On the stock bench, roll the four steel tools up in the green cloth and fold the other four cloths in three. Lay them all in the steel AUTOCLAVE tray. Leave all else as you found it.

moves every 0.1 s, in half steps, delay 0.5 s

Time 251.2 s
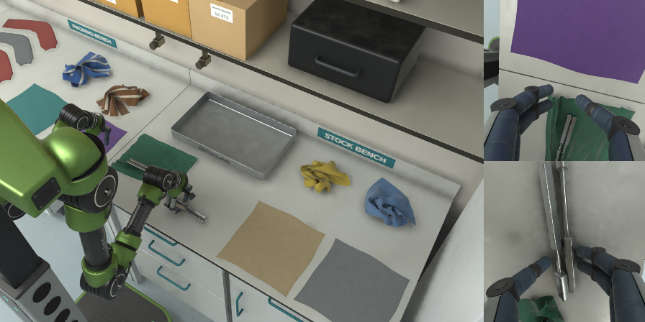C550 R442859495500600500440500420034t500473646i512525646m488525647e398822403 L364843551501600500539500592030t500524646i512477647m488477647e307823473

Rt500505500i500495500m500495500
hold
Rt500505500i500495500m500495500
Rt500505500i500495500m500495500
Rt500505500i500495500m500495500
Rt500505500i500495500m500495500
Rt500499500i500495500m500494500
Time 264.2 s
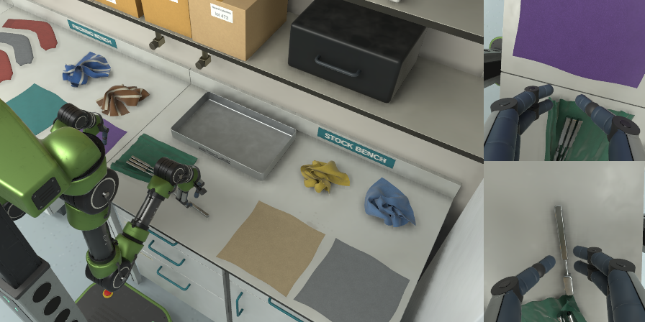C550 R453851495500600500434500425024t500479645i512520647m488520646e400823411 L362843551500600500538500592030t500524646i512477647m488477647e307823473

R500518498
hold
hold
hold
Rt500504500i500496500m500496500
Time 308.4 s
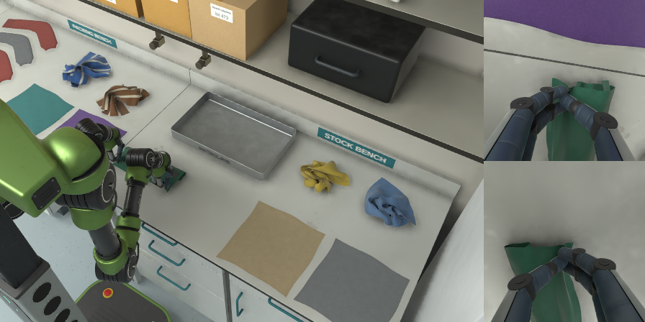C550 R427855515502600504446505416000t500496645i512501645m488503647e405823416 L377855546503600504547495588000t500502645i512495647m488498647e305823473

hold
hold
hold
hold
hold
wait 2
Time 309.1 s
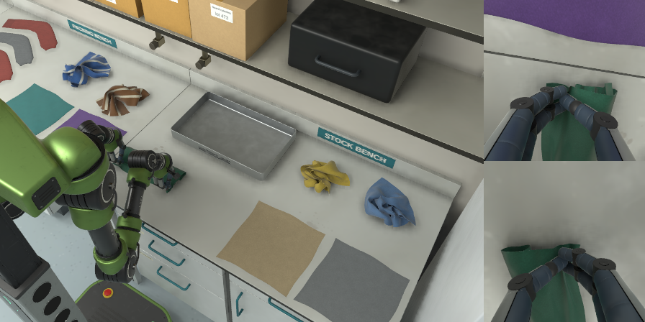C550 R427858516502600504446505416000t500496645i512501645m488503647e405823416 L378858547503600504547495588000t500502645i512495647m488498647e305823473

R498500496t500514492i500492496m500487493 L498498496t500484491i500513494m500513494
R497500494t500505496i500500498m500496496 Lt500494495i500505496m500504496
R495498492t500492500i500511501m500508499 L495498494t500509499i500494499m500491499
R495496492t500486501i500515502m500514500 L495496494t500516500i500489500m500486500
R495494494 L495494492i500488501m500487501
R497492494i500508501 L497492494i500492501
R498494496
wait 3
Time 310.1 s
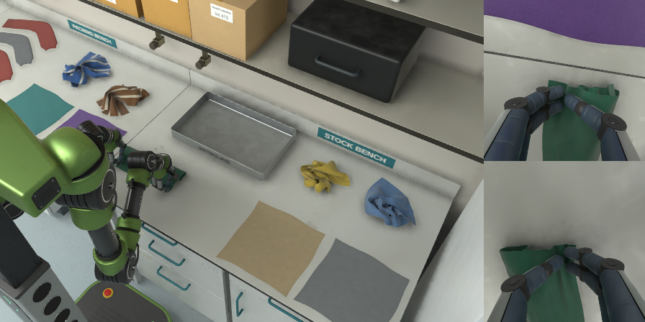C550 R427858515502600505446505416011t500485645i512513647m488513646e405823415 L377858547503600504547495588011t500515645i512487646m488487646e305823473

R504488496t500492500i500509500m500508500 L496488500500502500500t500508500i500492500m500492500
R510478495498500500500t500483500i500517500m500517500 L492478505t500517500i500483500m500483500
R514466497t500480500i500520500m500520500 L491466509498504502500t500520500i500480500m500480500
R516460500496498500500 L495460515t500514500
R517458508496498502500 L502458520496502504500
R518460518494498503500 L510460523
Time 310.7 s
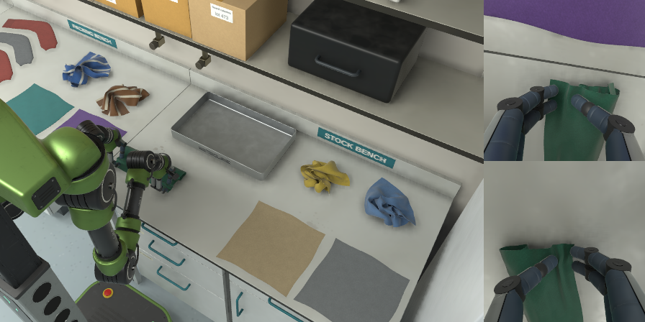C550 R427857515502600504446505416018t500482645i512517647m488517647e405823415 L377857546503600504547495588018t500518645i512483647m488483647e305823473

R519466526494500503500 L517466528494500503500
R521472532 L521474532
R522480536 L522482536496500502500
R524488538 L524488538
R524492536 L522492536
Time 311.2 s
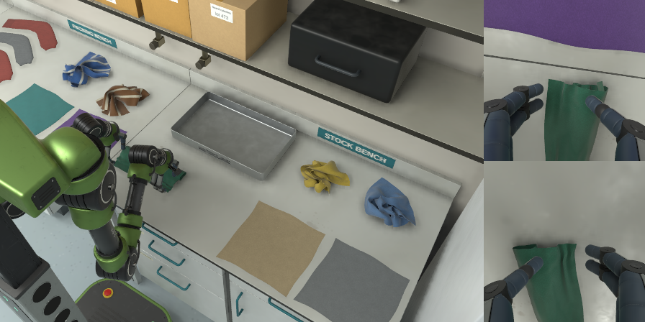C550 R430850516501600502447503415059t500461645i512537647m488537647e406824420 L377850550501600502549497587059t500539645i512463647m488463647e309823476

R521496532 L519494532
R514496521 L514496521
hold
R500498502500500500500
hold
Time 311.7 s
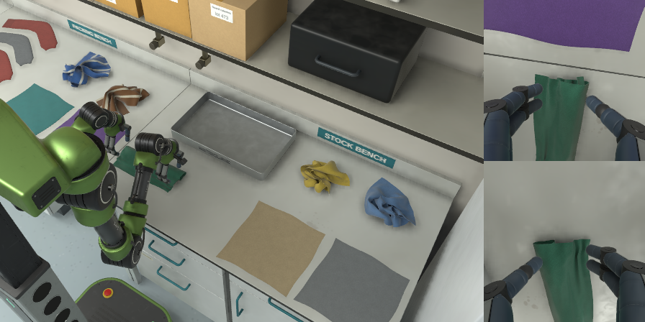C550 R434846522500600500447500415060t500461645i512538647m488538647e407823428 L381846556500600500549500587059t500539645i512462647m488462647e315823483

hold
hold
hold
hold
R500506504t500499500i500501500m500501500 L500506496t500505500i500495500m500495500
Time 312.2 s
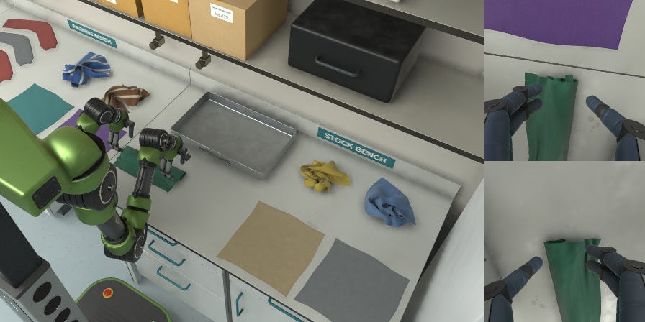C550 R436846526500600500447500415060t500461645i512538647m488538647e409823433 L383846560500600500549500587059t500539645i512462647m488462647e319823486

R501514510500498500500 L499514492
R503522514500496500500 L499526490
R504528518i500501500m500501500 L501532488
R501534514500496500500 L501536490
R501536512500496500500 L501536492
R499538506 L501538494
R498538502 L502538496
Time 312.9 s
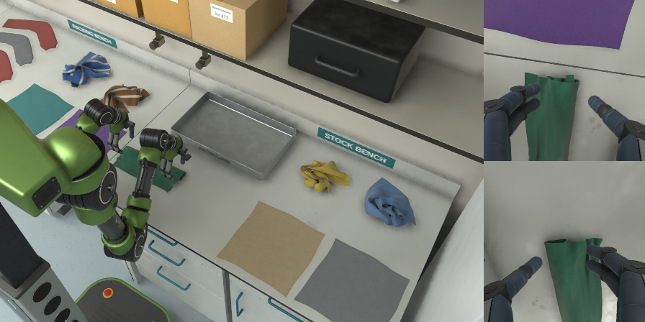C550 R436848527500600500447500415061t500460645i512538647m488538647e409823433 L383847559500600500549500587067t500543645i512458647m488458647e319823486

R498536500 L502534496
R498530498 L500528498
R500522498 L500518498
hold
R500504498
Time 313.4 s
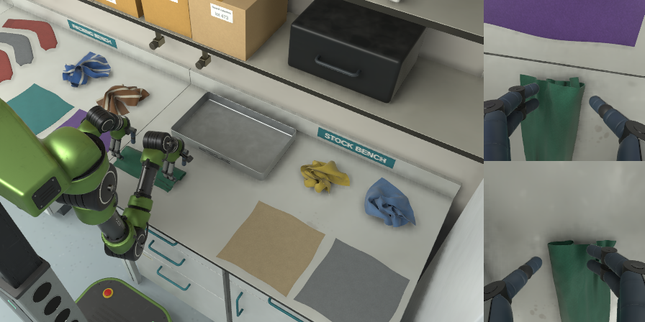C550 R437854530500600499449500414062t500460645i512539647m488539647e409822434 L384855558500600500549500587069t500544645i512458647m488458647e317823484

hold
hold
Rt500504500i500496500m500496500 L498500498t500496500i500504500m500504500
Rt500505500i500495500m500495500 Lt500495500i500505500m500505500
Rt500505500i500495500m500495500 Lt500495500
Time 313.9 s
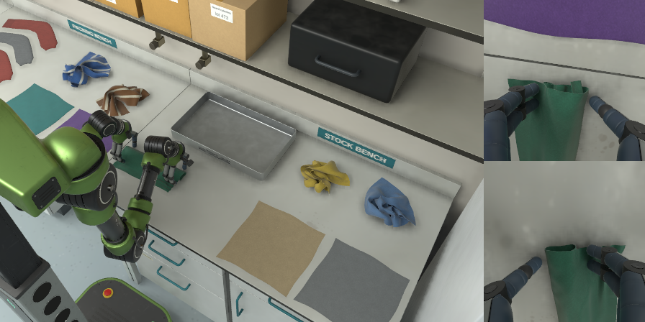C550 R437859530500600500449500414062t500460645i512539647m488539647e409823433 L384859558500600500549500587069t500544645i512458647m488458647e316823483

Rt500505500i500495500m500495500 Lt500495500i500505500m500505500
Rt500505500i500495500m500495500 Lt500495500i500505500m500505500
Rt500505500i500495500m500495500 Lt500495500i500505500m500505500
Rt500505500i500495500m500495500 Lt500495500i500505500m500505500
Rt500505500i500495500m500495500 Lt500495500i500505500m500505500
Rt500505500i500495500m500495500 Lt500495500i500505500m500505500
Rt500505500i500495500m500495500 Lt500495500i500505500m500506500
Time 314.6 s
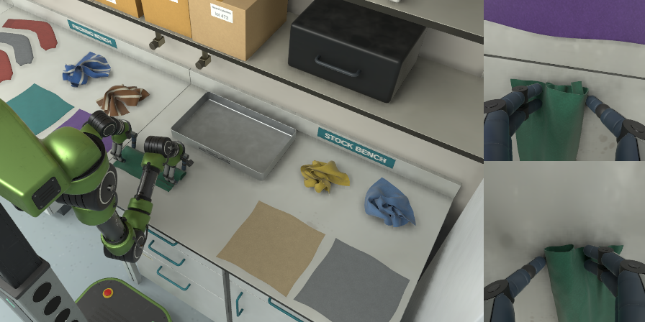C550 R437860530500600500449500414051t500465645i512534647m488534647e409823433 L384859558500600500549500587059t500538645i512462647m488462647e316823483

Rt500505500i500495500m500495500 Lt500495500i500505500m500506500
Rt500505500i500495500m500495500 Lt500495500i500505500m500506500
Rt500505500i500495500m500495500 Lt500495500i500505500m500506500
Rt500505500i500495500m500495500 Lt500495500i500505500m500506500
Rt500505500i500495500m500495500 Lt500495500i500505500m500506500
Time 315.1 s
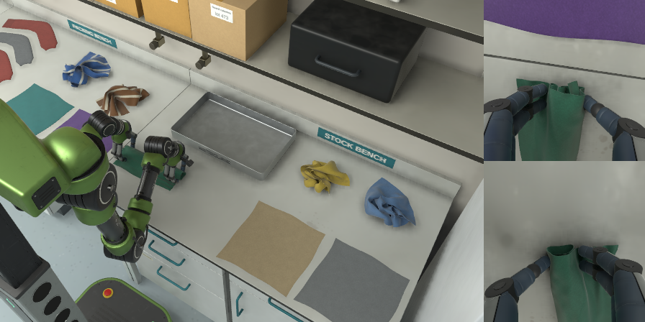C550 R437860530500600500449500414037t500473646i512527647m488527647e409823433 L384859558500600500549500587045t500531646i512469647m488469647e316823483

Rt500505500i500495500m500495500 Lt500495500i500505500m500506500
Rt500505500i500495500m500495500 Lt500495500i500505500m500506500
Rt500505500i500495500m500495500 Lt500495500i500505500m500506500
Rt500505500i500495500m500494500 Lt500494500i500505500m500506500
Rt500505500i500495500m500494500 Lt500494500i500505500m500507500
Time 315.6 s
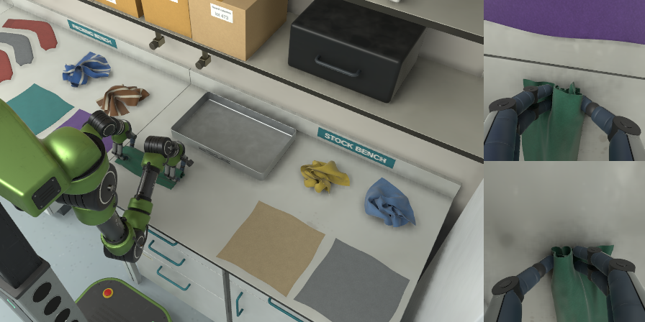C550 R437860530500600500449500414022t500480646i512520647m488520647e409823433 L384859558500600500549500587030t500524646i512476647m488477647e316823483

Rt500505500i500495500m500494500 L500500498t500494500i500505500m500507499
Rt500506500i500495500m500494500 Lt500494500i500505500m500507499
Rt500506500i500495500m500494500 Lt500494499i500505500m500507499
Rt500507499i500494499m500493499 Lt500493499i500505500m500507499
Rt500502499i500493499m500495499 Lt500493499i500506500m500507499
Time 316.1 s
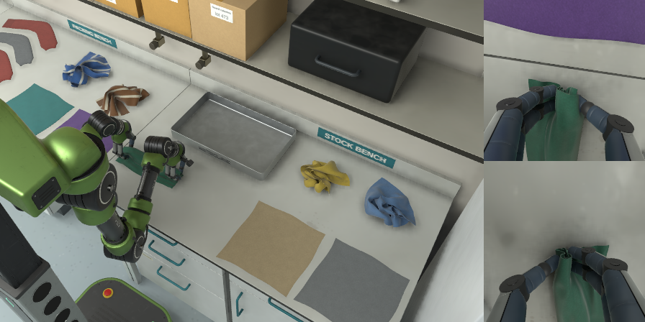C550 R437859530500600500449500414008t500488646i512512647m488513647e409823433 L384859558500600500549500587017t500517646i512483647m488484647e316823483

Ri500493499m500497498 Lt500499500i500506500m500503499
Rt500506498i500497499m500495498 Li500507499
Rt500516493i500491495m500488495 Li500507499
Rt500525487i500484491m500481491 Lt500496499i500503499m500504499
Rt500530482i500479488m500476487 Lt500487494i500509495m500511495
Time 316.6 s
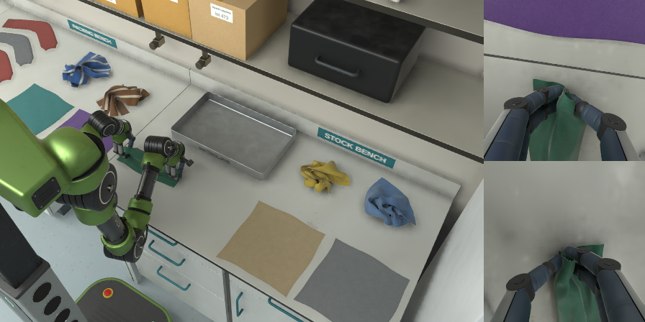C550 R437859530500600500449500414000t500492647i512507648m488508648e409823433 L384859557500600500549500587003t500510646i512490647m488489648e316823483

Rt500529482 Lt500477488i500516491m500518491
Lt500472483i500521488m500523488
hold
hold
hold
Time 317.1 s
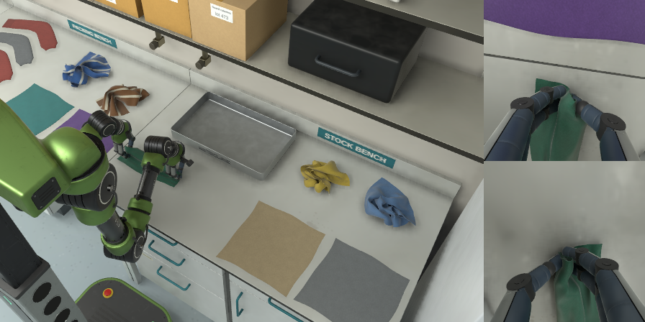C550 R437859530500600500449500414000t500492647i512506647m488507648e409823433 L384859557500600500549500587002t500511647i512494648m488490648e316823483

Lt500474485
hold
hold
hold
hold
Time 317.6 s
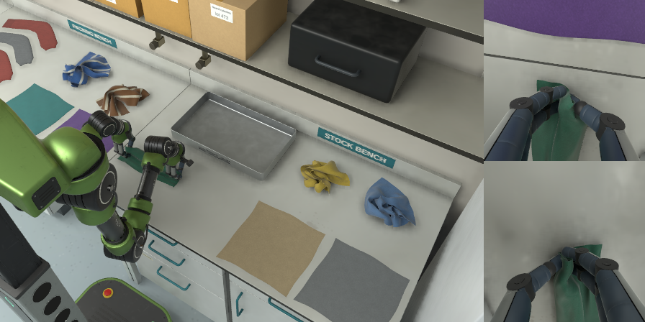C550 R437859530500600500449500414000t500493646i512505647m488507647e409823433 L384859557500600500549500587000t500508645i512495646m488492646e316823483

hold
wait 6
Lm500520490
hold
hold
hold
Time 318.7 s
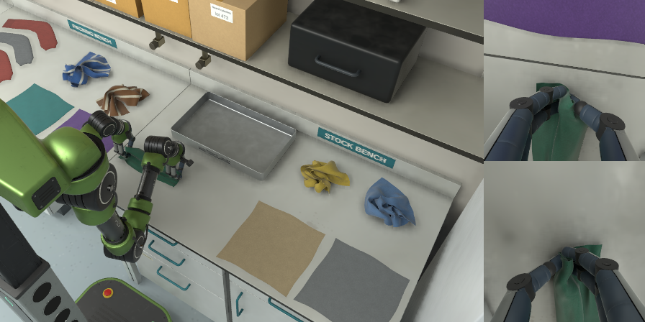C550 R437859530500600500449500414000t500493646i512505647m488507647e409823433 L384859557500600500549500587000t500508645i512495646m488493646e316823483

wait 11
R500494498500500502500 L500494500498500500500
R498488498498500502500 L500488500496502502500
R498482498496500504500 L500482502496502502500
R498478498 L502478504496502502500
R500476496496502504500 L502476504494502505500
R500476496494502505500 L502476502494502505500
R500476496492502505500 L502476502492500505500
R498476496492502503500 L502476504492500505500
R497476494492502503500 L503476506492500505500
R497476494492502503500 L502476504492500505500
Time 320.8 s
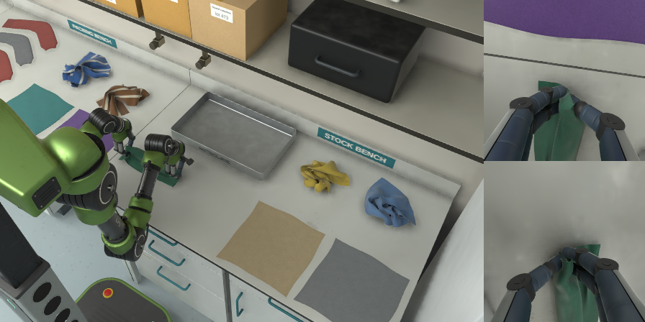C550 R437857530498600498449498414000t500493646i512505647m488507647e409823434 L384857558499600498550502587000t500508645i512495646m488494646e317823484

R497476494492502505500 L502476504494500505500
R497478494492502505500 L502476504494502503500
R497478494494502505500 L503476506494502503500
R497480494494502503500 L502478504494500503500
R498484496 L500484502496500502500
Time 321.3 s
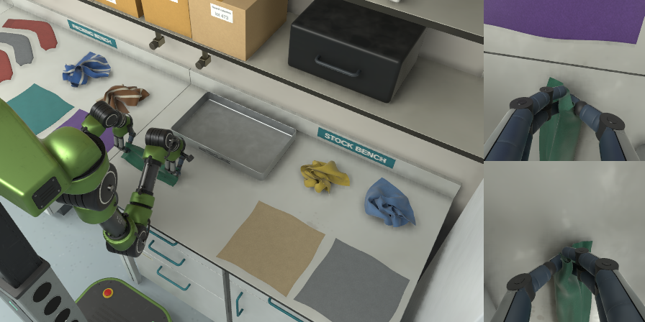C550 R436853529496600493448492415000t500493646i512505647m488507647e410822438 L385853559495600493550509586000t500508645i512495646m488494646e322823489

hold
hold
hold
hold
hold
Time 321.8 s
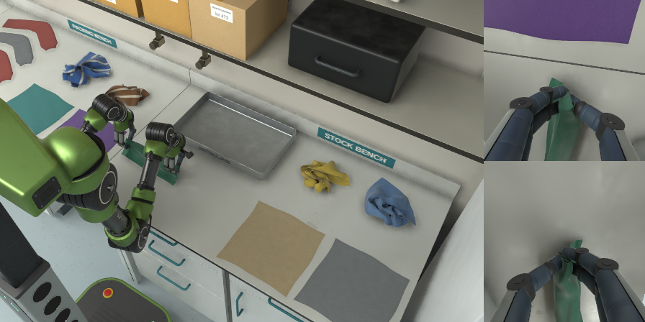C550 R436849528493599489448487416000t500493646i512505647m488507647e411821441 L385849560493599489550513585000t500508645i512495646m488494646e324822492

hold
B500499500
hold
B500498500
L500498498 B500498500
B500497500
B500497500
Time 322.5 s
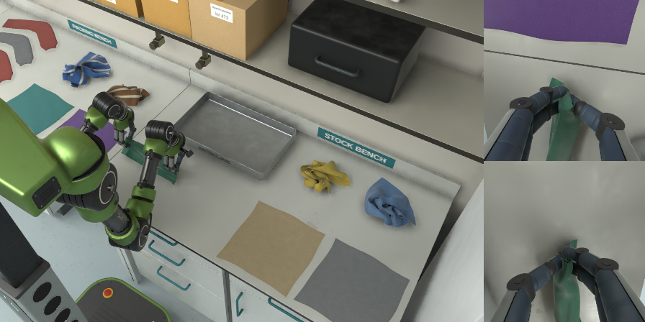C550 R436848528493599488447486416000t500493646i512505647m488507647e411821441 L385848560493599488550514585000t500508645i512495646m488494646e325822493

B500497500
B500497500
B500496500
B500496500
B500495500
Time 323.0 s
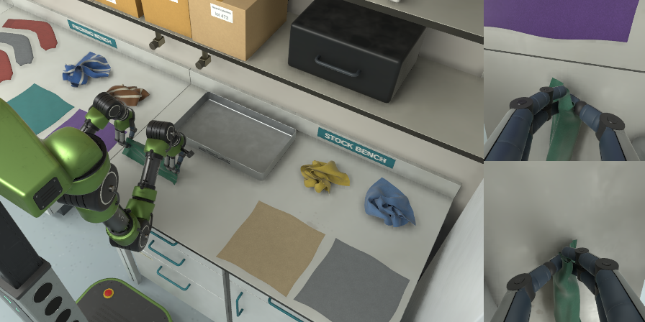C550 R437848528493599488447486416000t500493646i512505647m488507647e412821441 L386848559493599488550514585000t500508645i512495646m488494646e326822492

B500495500
B500495500
B500495500
B500495500
B500495500
